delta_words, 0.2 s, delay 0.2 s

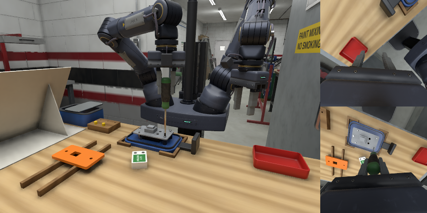R 19 111 571, 0 100 -1, 100 0 -1, 29. L 268 165 555, 0 100 0, -27 0 96, 52. Base. Camera 1198, 0 28 96, 100 -1 0

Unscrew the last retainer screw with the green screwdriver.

R left 1 up 8 cw 13 close 29 L right 0 B500500500
